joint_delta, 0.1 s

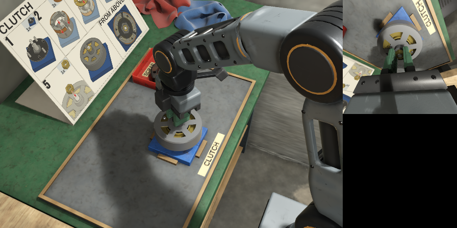R joints 22 15 115 0 49 98, 428 -152 116, 0 0 -100, -86 50 0, 18. Torso joints 470. Base. Camera 180 355 822, 29 -56 -78, -90 -44 -2

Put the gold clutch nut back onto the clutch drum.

R502500502505495767482 B500500500
